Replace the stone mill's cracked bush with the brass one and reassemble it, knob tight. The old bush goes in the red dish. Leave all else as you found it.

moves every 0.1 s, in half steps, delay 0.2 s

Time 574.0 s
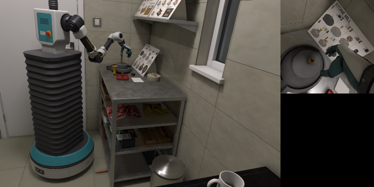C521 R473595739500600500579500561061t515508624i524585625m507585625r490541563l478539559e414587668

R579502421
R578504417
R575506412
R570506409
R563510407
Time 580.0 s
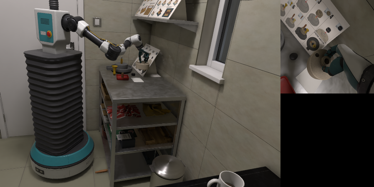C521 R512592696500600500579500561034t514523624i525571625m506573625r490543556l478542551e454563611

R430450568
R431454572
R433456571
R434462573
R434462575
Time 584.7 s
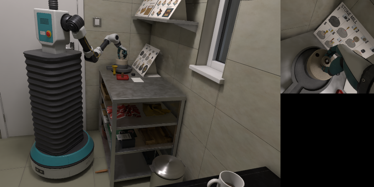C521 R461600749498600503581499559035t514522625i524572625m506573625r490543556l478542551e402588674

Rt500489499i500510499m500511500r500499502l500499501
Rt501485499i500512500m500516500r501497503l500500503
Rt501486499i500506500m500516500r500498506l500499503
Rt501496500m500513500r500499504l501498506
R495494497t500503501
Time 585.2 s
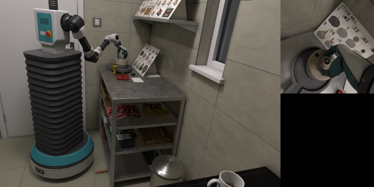C521 R461600749498600503581500559061t515509624i524584625m506584625r490540558l478541553e402587674

R496474499i500499500r500500502l500500503
R497456497t500503500m500499500r500500502l500500502
R500450492500498500500m500491500r500500502
R512460476500494500500m500490500r500500502
R529474456498488501500r500500502l501500501
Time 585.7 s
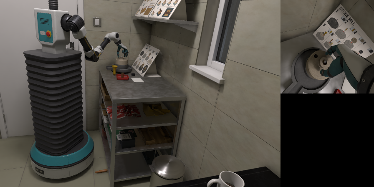C521 R461595748498600503580500559063t515510624i523583625m506593625r490540563l478540559e403586675

R551494440498484499500r500500502
R568514433499480498500
R575536435499476498500
R573554442499476498500
R568570445500476500500
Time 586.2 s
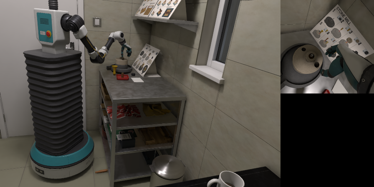C521 R473593736499600502572500569059t515510624i524583625m506584625r490540566l479539560e416588666

R559578446500476500500
R549580446499476498500
R542584451499478498500
R530578460499482498500
R518564474499486498500
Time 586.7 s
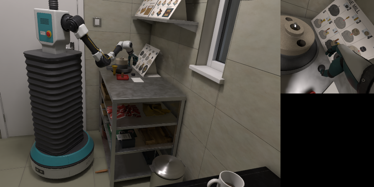C521 R490612723499600500556500583059t515510624i524583625m506584625r490540566l479539560e432588642

R507542488501490498500
R501520496
hold
hold
R498510501t500506500i500494500m500494500
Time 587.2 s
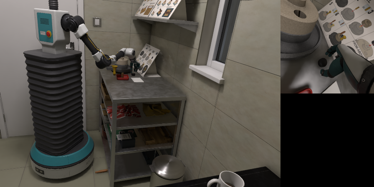C521 R494625718500600500548500588059t515510624i524583625m506584625r490540566l479539560e434587634

R499526502t500512500i500488500m500488500
R499532502t500512500i500488500m500488500
R499526502t500510500i500493500m500490500
R498514501t500502500i500495500m500496500
Rt500504499i500496499m500498499l500500499
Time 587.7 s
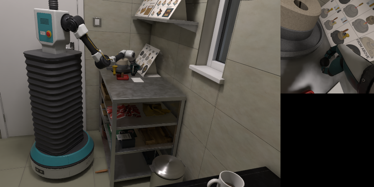C521 R494630719500600500548500588035t515521624i524571625m506572625r490540566l479539560e433588635

Rt502522494i499489497m500491497r500501498l500500498
Rt504538485i498482494m499483493r500500497l500500497
Rt505541482i497480493m499481492r500500497
Rt505541482i497478493m499479492r500500497l501501497
Rt504538484i497479493m500480492r500500497
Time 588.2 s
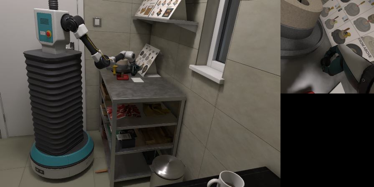C521 R494632719500600500548500588029t515525623i524568625m506569624r490540564l479540558e432589636

Rt504535486i498480494m500482493r500500497l501501498
Rt503530490i498484496m501485495r500500497l500500498
R498486501498498501500t502522494i498488497m501489497l500500498
R496468501500494500500t501518495i498490497m501491497r500501497l500500498
R491440505500484500500t501514497i498492498m500493498l500501498
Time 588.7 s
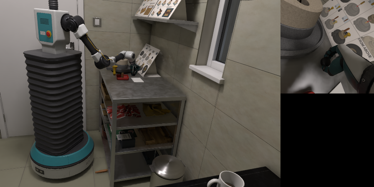C521 R494631719500600500548500588029t515525624i525568625m506569625r490540559l479541554e432589636

R484416509500472500500t501512497i498494498m500494498
R475398515500464500500t501513497r500501499l500501499
R466396520500460500500t502519495i499491498m500492497
R460398528500458500500t503525493i499487497m499488496r499502499
R457404537500458500500t503529491i498486496m499486495
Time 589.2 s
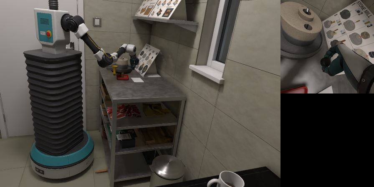C521 R490614721500600500529500596031t515523624i524568625m506569625r490542557l478542551e437585635

R451410547501458502500t503528491
R445418555501460502500t503526491m500487495
R440428561501460502500t503525493i498487497m500488496
R434444567500460500500t502523493i498488497m500489496
R432460569500460500500t502522494
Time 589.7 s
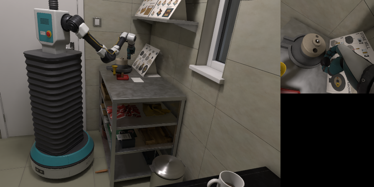C521 R479593732500600500494500600029t515524624i524568625m505569625r490543556l478542551e441579647

R430478568500462500500t502519495i498490497m501491497
R443500554500466500500t502517495m501492497
R460520536502474501500t502516496i499491498
R480524516502484501500
R491514505500492500500t502523494i498489497m500490497
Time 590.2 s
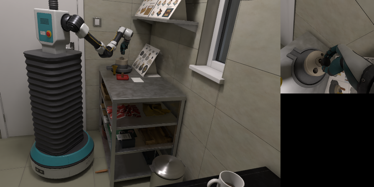C521 R463588747500600500462500592030t515523624i524568625m506569625r490543556l478542551e433575669

Rt502524493m500489496
hold
Rt502523494
hold
R498504499
R498510501t501521494i499489497m500490497
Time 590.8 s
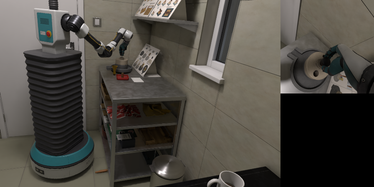C521 R462591749499600500457500590030t515524624i523568625m506569625r490543556l478542551e431574671

R498514501
R498510501t501519495i499490498m500491497
R498506499
Rt502518495
Ri498491497
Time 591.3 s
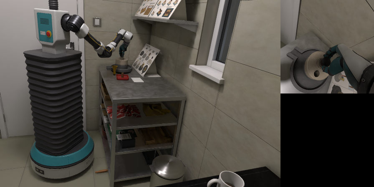C521 R462594749499600500457500590030t515524624i524568625m507569625r490543556l478542551e430575671

Rt502517496m500492497
hold
R498498499500524500500t502522494i498489497m499490496
R498500499499570498500t503524493i498488497m499489496
R496498499499604498500t503525492m500488496
R496498499500618500500t503526492i498487496
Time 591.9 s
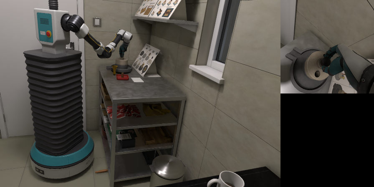C521 R462594749499600500467500594030t515524624i524568625m506569625r490543556l478542551e430576670

R498498499500596500500m500488496
R496498499500554500500
Rt503524493
R498498499t503523493i498488497m500489496
Rt504522494
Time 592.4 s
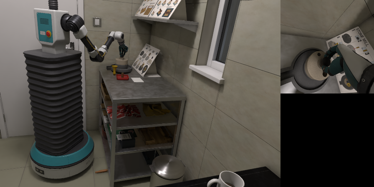C521 R461594749499600501538500593029t514524624i524568625m506569625r490543556l478542551e414585670

Rt503516496i498492498m500492498
R499498504t500506499i499497499m500497499
R499500513t499499500i500501500m500501500
R493500525t500498500i500503500m500503500
R486498537t500498499i500506500m500506500
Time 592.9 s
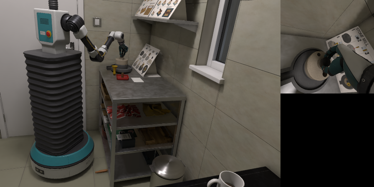C521 R462594749499600500538500593031t515522624i524568625m506569625r490543556l478542551e414585671

R489498543t502497499i500509500m500508500r500498504l501498503
R499498542t503501500r500499503l500499503
R510498537t502506500r500498506l500498505
R521496529t499511500r500500504l500499503
R530496516t496513500r500500504l500500503
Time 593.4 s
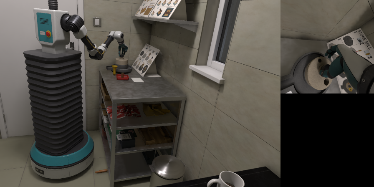C521 R460594757499600500538501592056t518506624i524577625m506577625r490541559l478541554e412582677

R536496502t493511500m500501501r500500502l501500502
R534498486t490507500r500500502
R528498473t488500500r500500502l501500501
R515500465t489494500l500500501
R502500462t492488501r500499501
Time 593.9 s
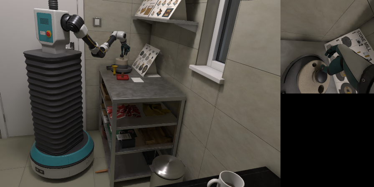C521 R467594760499600500539500592036t519527623i524578625m506579626r490541564l479540558e416578679

R486500466t496486501
R474498476t501487501
R468496488t503490501
R464496498t506492501
R467496509t508496501
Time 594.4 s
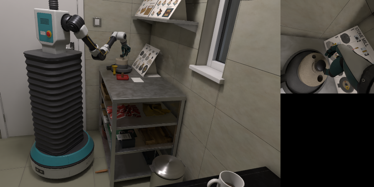C521 R467594752500600500538500592048t507515624i524578625m506579626r490540566l478540559e417582673

R473496520t508500500
R481496528t508504500
R493496533t506507500
R507494531t504510500
R520494526t501512500
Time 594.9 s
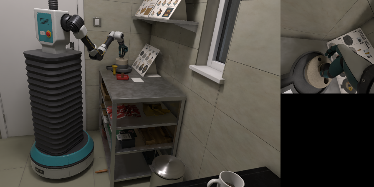C521 R460595756499600500538501593058t516506624i524578625m506579626r490540566l478540559e412583676

R529494515t497513500
R534496503t495509500
R532496489t492507499
R529496477t489501500
R518498468t488495500
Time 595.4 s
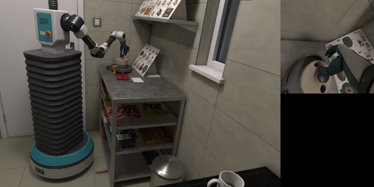C521 R465595761499600500538500592042t524522624i524578625m506579626r490540566l478540559e415579679

R504498462t489490501
R486500465t493486501
R474498474t499485501
R467496487t502488501
R464496498t505492501
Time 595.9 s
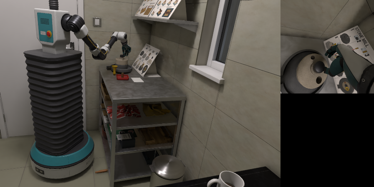C521 R468595753499600500538500592043t507520623i524578625m506579626r490540566l478540559e418581674

R468496511t507496501
R473496520t508500501
R483496528t508503501
R493496533t507507500
R507496531t505510500
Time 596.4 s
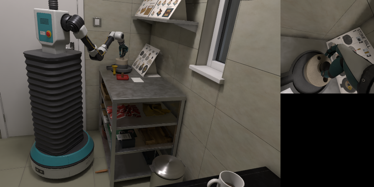C521 R461595754499600500538500593057t512506624i524578625m506579626r490540566l478540559e413583674

R518496526t502512500
R529496515t498512500
R534496503t495509499
R534496488t492507499
R529496477t490502500
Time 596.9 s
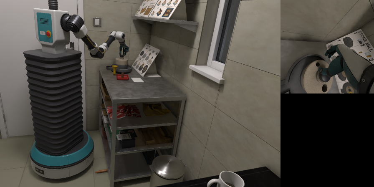C521 R463595761499600500538501592047t525516624i524578625m506579626r490540566l478540559e413579679

R517496466t488496501
R504498462t490490501
R488500464t493485501
R474500474t498484501
R467496487t502487501
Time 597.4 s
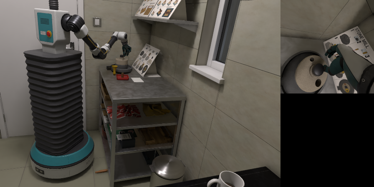C521 R469595755499600500538500592038t510525623i524578625m506579626r490540566l478540559e418580676

R465496493t505491501
R469496488t507495501
R477498479t508499501
R490496480t504504500
Rt502506500
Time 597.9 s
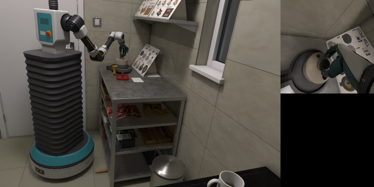C521 R462595751500600500538500593054t513509624i524578625m506579626r490540566l478540559e414584672

Rt500505500
hold
hold
R496496499
Rt500506500i499495501m500493500
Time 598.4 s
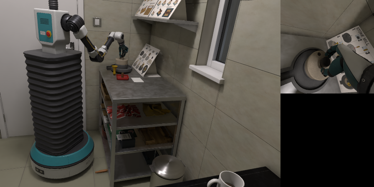C521 R462595749499600500538500593049t515515624i524578625m506579626r490540566l478540559e414586670

R498496499499502498500t500504499i499499500m500497499
R498496499499504498500t501518497i499491499m500491498r500500498l501500499
R496496501500506500500t500504500i500494500m500495500r500500501l501500501
R496496499500514500500t500497501r500500501
R498496501500544500500t501506499i500498499m500498499
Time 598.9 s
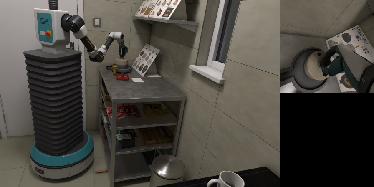C521 R462595749500600500540500592033t515523624i523572625m506571624r490540565l479539559e413586671

R498498499500576500500t503526493i499490497m500490496r500500497l500500498
R496498499500592500500t504540484i498482494m499482492
R496496501499598498500t505542482i498480494m499481492r500500497l501500497
R498496501499598498500t505541481i497478493m499478491r500500497l501500497
R500496500499598498500t505540483m499479492r500500497
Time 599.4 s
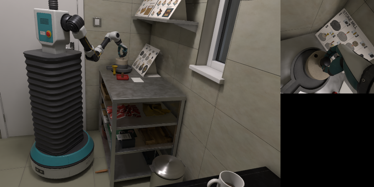C521 R461595749499600500580501560029t515525624i524569625m506570624r490540564l479539558e404586676

R499496498500598500500t505536486i497482495m499481493r500500497l500500498
R499496498498598501500t505531489i498485496m499485495r500501497l500500498
R498496499498598501500t504525492i499489497m500488496l500500498
R498496499498592499500t503519495i499492498m500491497r500501497l500501498
R498496499499560498500t502514496i499494498m500493498l500501498
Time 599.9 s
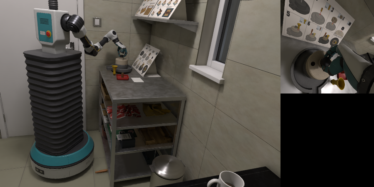C521 R461595749499600500598501479029t515524624i524569625m506569625r490540559l479540554e399576688

Rt502513497i499494499r500501498
Rl500501499
Rt502517496i499492498m500492497r500502499
R498496499500500500500t502521495i499490498m500490497
R498496499500498500500t501511498i499495499m500495499r500501500
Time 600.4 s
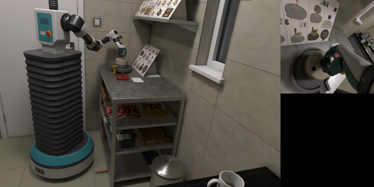C521 R462595749500600500585500447031t515523624i524569625m506569625r490542556l478541551e402567695

R498496499500492500500t500499500i500501500m499500500r500499500
R498496499500466500500t500498500i500503500m500502500
R498498499500426500500t500496500i500504500m500504500r500499500
R498498499500396500500i500504500m500504500
R497496497502384499500m500503500r500499501l500499501
R498496499502382499500i500502500r500500504
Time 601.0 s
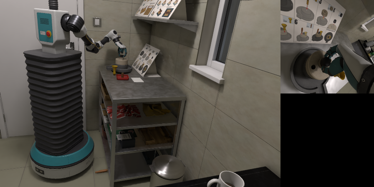C521 R462595749499600500595501469036t515521624i524572625m506572625r490542556l478541551e400572691

R498496499502382499500r500499503l501498505
R498496501499384498500r500499506l501499504
R498496499500382500500
R496498499502382499500m500501500r500500504l500500502
R496496499502384501500
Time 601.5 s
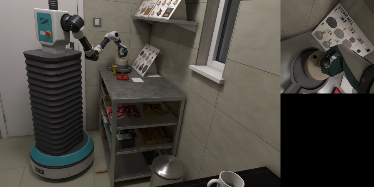C521 R462595749500600500577500564041t515519624i524575625m506575625r491540561l479539555e404585676

R496496499501384502500r500500502l500500502
R498494499501382502500l500500502
R498496499501382502500
R498496499501382502500
R498494499501408502500
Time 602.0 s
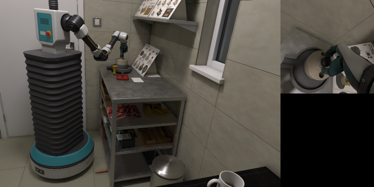C521 R461595749501600500486501599042t515518624i524575625m506576625r491540565l478539558e425581669

R498494499501450502500
hold
R497496497
hold
hold
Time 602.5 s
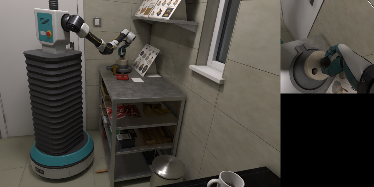C521 R462595749500600500430500571042t515518624i524575625m506576625r491540566l478539559e432569676

hold
R498498501
R498498501
hold
hold
hold
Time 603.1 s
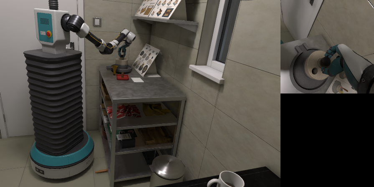C521 R462595749500600500430500572042t515518624i524575625m506576625r491540566l478539559e432569676

R498496499500502500500t500505500i500495500m501495500
R498498499500504500500
R498498499500506500500t500505500i500495500m500495500
R498496499500514500500t500499500i500498500m500498500
R498496499500550500500t502516496i499492498m499493497r499500499
R498498499500588500500t504533489i498484496m499486495r499500497l501500497
R495498497500608500500t505542482i497479493m499482492r500500497
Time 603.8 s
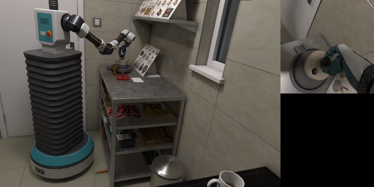C521 R462595749500600500434500575034t515522624i524571625m506570625r491540566l478539559e432570675

R496496499500614500500t505539483m500483493r500500497
R494496502500614500500t505537484m500482493r500500497l501501498
R494496502499614498500t505533487i497481494m500484494l501501498
R497496503499614498500t505529490i498484496m499487496r500500497l500500498
R497496503499614498500t505524493i498487497m499490497l500500498
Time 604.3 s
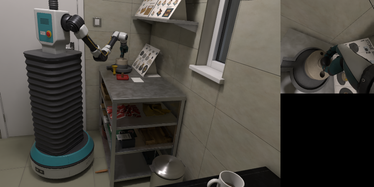C521 R462595749499600500516500599028t514525624i524569625m506568624r490540561l479540556e420584668

R497496503498614499500t504519495i499490498m500492498r500501497l500500498
R497496503498606499500t504515496i499492498m500495498l500501498
R497496503499568498500t503512498i499494499m500497499
R497496503499530498500t504512498r500501499l500501499
Rt504518496i499492498m500494498
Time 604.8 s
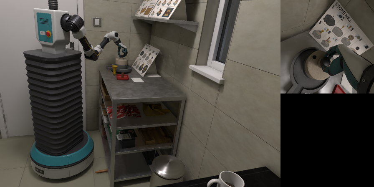C521 R462595749499600500590501543030t514524624i524569625m506568625r490540557l479540552e401584679

Rt505521495i499491498m500493498r500502499
hold
R497496503500524500500
R497496503500568500500t505519495m500494498
R497496503498602501500
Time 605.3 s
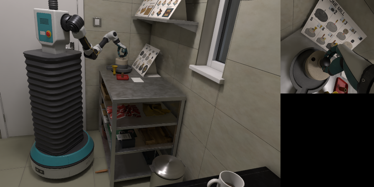C521 R462595749500600500595500530030t514523624i524569625m506568625r490542556l478541551e399582681

R497496503498614501500
R499496502500594500500t505518496i498492498
R499496502500552500500
hold
Rt506518495
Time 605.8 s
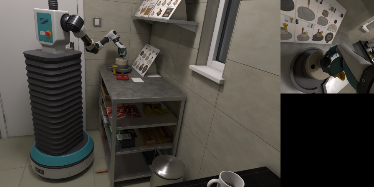C521 R462595749500600500590500457030t513524624i524569625m506568625r490543556l478541551e401570692

hold
Rt504515496i499493498m500495498
R499496502500494500500t501506499i500497499m500498499
R501496502500486500500t500499500i500501500m500501500
R499496502500456500500t500497500i500503500m500503500
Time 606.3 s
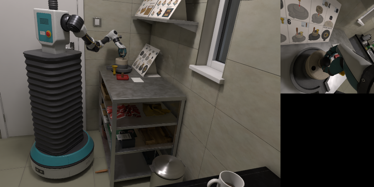C521 R461595749500600500587500450030t514524624i523569625m506568625r490543556l478541551e402568694

R498496501500426500500t500496500i500505500m500505500
R496496499500408500500t501496500i500505500m501506500r500498503l500499503
R497496497500404500500t501497500r500498506
R497496497499406498500t502499500r500500505l501498504
R498496499499406498500r500500503l501499504
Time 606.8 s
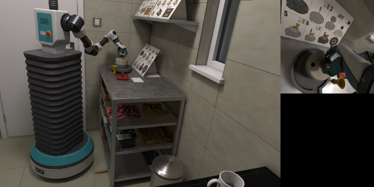C521 R462595749499600500600501493040t513519624i523574625m506574625r490542557l478541552e399577687

R498496501502404499500r500500502l500499504
R498496499502408499500r499500502l500500503
R498496499500438500500r499500502
R496496499500472500500r500500502
Rl500500501
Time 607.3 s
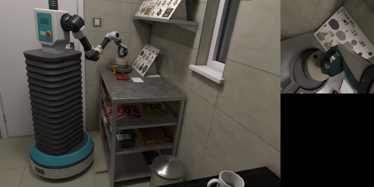C521 R462595749500600500573500568043t515518624i523576625m506576625r490541563l478539558e405586676

hold
Rr500499501
R498498499500502500500t500505500i500495500m500496500
R499498498500504500500
R498498499500506500500i500495500m500496500
